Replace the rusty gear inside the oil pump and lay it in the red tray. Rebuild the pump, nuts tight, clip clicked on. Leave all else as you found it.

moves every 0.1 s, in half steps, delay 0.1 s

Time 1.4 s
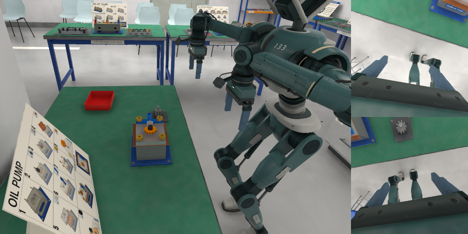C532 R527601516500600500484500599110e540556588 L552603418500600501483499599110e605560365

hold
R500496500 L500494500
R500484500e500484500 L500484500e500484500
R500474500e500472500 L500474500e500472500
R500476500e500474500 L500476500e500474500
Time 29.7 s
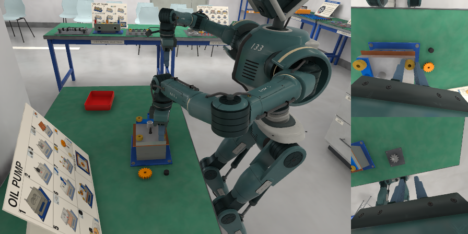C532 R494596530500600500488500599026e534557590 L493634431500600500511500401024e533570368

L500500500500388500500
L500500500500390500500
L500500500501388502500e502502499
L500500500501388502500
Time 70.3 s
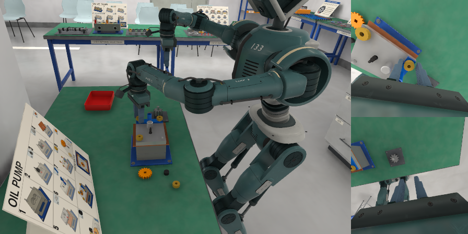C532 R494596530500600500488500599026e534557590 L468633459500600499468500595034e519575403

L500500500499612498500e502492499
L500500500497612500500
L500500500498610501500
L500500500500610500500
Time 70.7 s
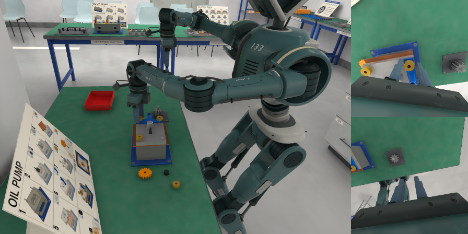C532 R494596530500600500488500599026e534557590 L468633459500600500548500588034e519574403

L500500500500612500500e499490498
L500500500497610500500
L500500500497612500500
L500500500500610500500
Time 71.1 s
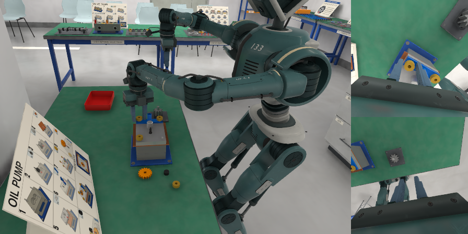C532 R494596530500600500488500599026e534557590 L469633459500600499597500523034e519573403

L500500500500612500500
L500500500498612501500e498496501
L500500500498610501500
L500500500500610500500
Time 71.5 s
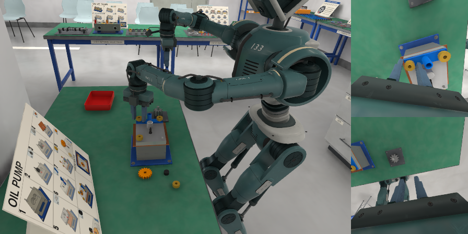C532 R494596530500600500488500599026e534557590 L468633459500600500583500444034e519572403

L500500500500610500500e500494497
L500500500498610501500
L500500500498612501500
L500500500499602498500
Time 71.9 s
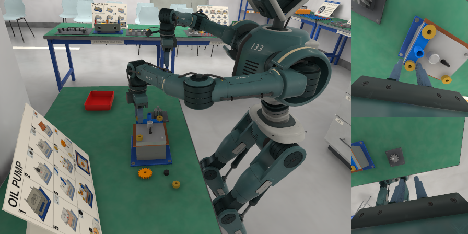C532 R494596530500600500488500599026e534557590 L468633459499600500514500401034e519572403

L500500500499564498500
L500500500
hold
hold
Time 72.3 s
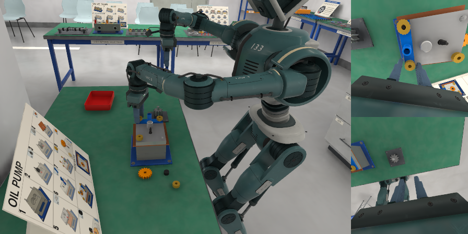C532 R494596530500600500488500599026e534557590 L469633459500600500475500403034e519572403

L500500500500500500466
hold
hold
hold
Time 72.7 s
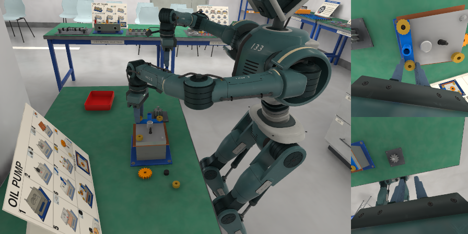C532 R494596530500600500488500599026e534557590 L468633459500600499475500403025e519572403

hold
hold
L500500500501474502500e497490500
L500500500501430502500
L500498500500400500500
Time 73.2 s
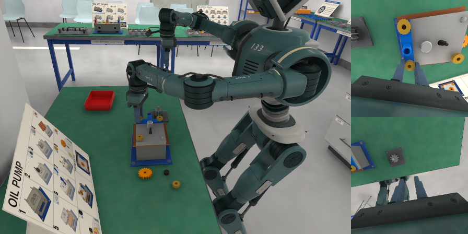C532 R494596530500600500488500599026e534557590 L468633459500600499499499400024e519571403

L500498503502392499500
L500498503503390500500
L500498503503388500500e502498496
L500498503503390500500
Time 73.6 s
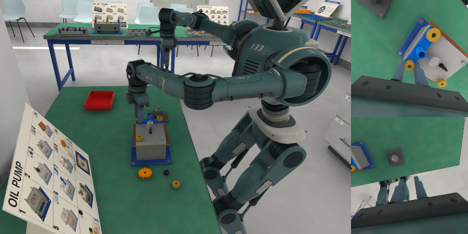C532 R494596529500600500488500599026e534557590 L469633459500600499565499424024e519572403

L500498503501390502500
L500498503501388502500
L500496503501390502500
L500496503501388502500e500498500
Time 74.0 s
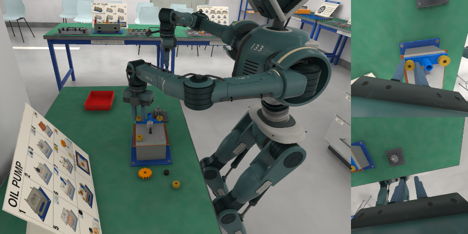C532 R494596529500600500488500599026e534557590 L469633459501600499600499507024e519573403

L500496503501390502500
L498496501501390502500
L498496501503388503500
L498496501503388503500e499496496
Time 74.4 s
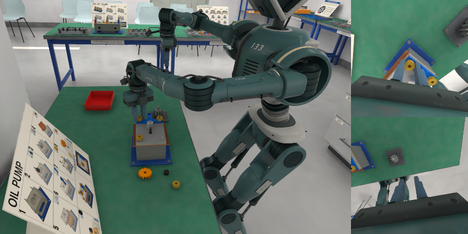C532 R494596530500600500488500599026e534557590 L469633459501600499562500578024e519574403

L498496501501390502500
L498496501500388500500
L498494501501388502500
L498494501501390502500
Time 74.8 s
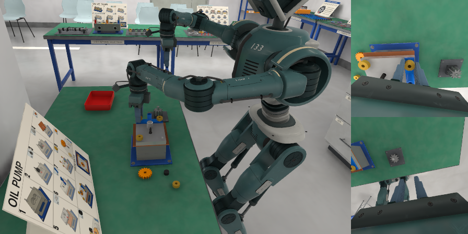C532 R494596530500600500488500599026e534557590 L469633459500600499494501600024e519575403

L498494501503390500500e498500501
L498494501501388502500
L498496501501388502500
L500500500503390500500
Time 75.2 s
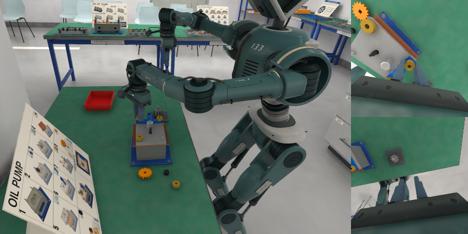C532 R494596530500600500488500599026e534557590 L469632459500600499422500563024e519575403

L500500500503390500500e500502497
L500500500500414500500
L500500500500458500500
hold
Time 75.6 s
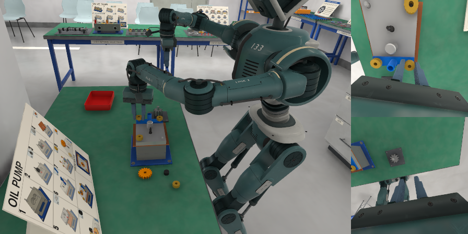C532 R494596530500600500488500599026e534557590 L469632459500600500400500498024e519576403

hold
hold
L500486500
L500470494500504500500
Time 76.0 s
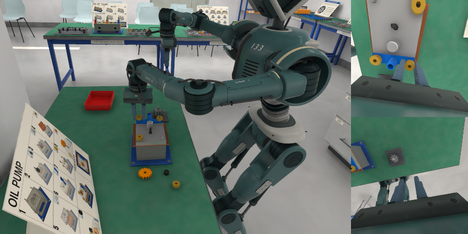C532 R494596530500600500488500599026e534557590 L468630459500600500400500498024e519576403

L505464475500522500500
L512470450499546498500
L517486422499572498500
L522504402500590500500
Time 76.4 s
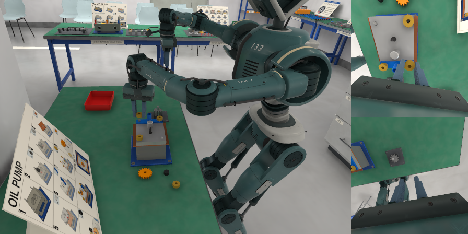C532 R494596530500600500488500599026e534557590 L471625449500600500405500530024e521573393

L524516393500598500500e537500405
L524518390499600498500e542496411
L524516393499600498500e548496417
L525516394497600500500
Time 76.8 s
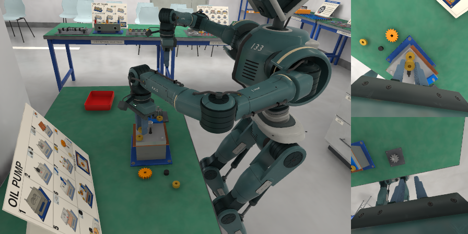C532 R494596530500600500488500599026e534557590 L475628425500600500449500586024e530573373

L523518391498602501500
L524522393499600498500
L522534400499594498500
L520552409497586500500
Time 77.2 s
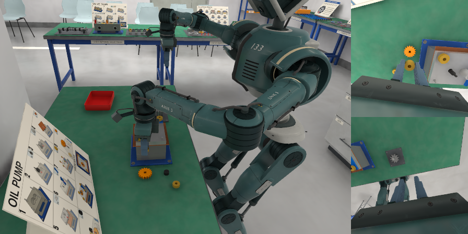C532 R494596530500600500488500599026e534557590 L480634402500600500521500598024e542574359

L514574436498562501500e532518476
L507592462500536500500
L503590485500516500500
L502576496
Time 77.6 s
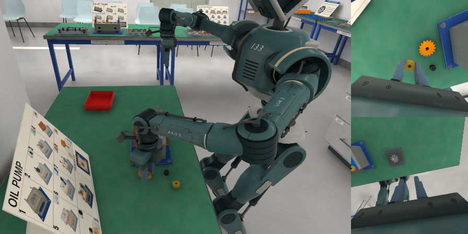C532 R494596530500600500488500599026e534557590 L482652393501600500550499586024e546580356

L500550500
L500530500
L500512500
hold
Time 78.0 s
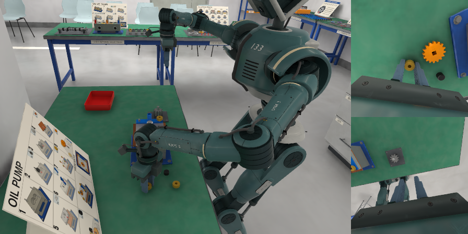C532 R494596530500600500488500599026e534557590 L482659393500600500551500586024e546584357

L500502500
hold
L500502500500500500516
hold
hold
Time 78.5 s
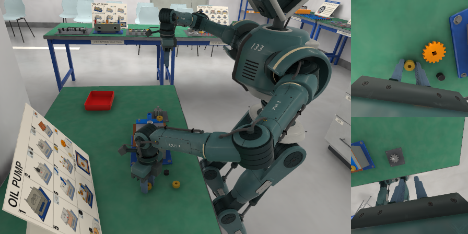C532 R494596530500600500488500599026e534557590 L482659393500600500551500586040e546584357

hold
L500498500
L500486500
L500468500
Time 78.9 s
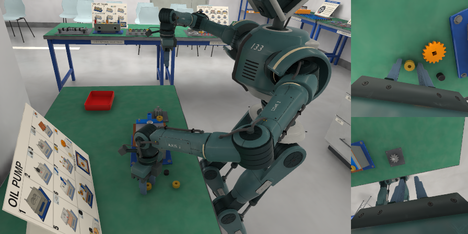C532 R494596530500600500488500599026e534557590 L482657392500600500551500586040e546583357

L501442502
L500422506500508500500e499462490
L496412517500534500500
L492414528500562500500
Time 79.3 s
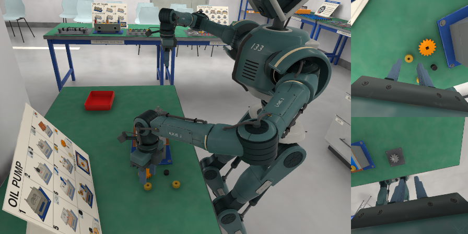C532 R494596530500600500488500599026e534557590 L482641395500600500565500576040e546576355

L488428539500586500500
L486446546497600500500
L485458550497604500500e471480525
L485460550500606500500e468474527
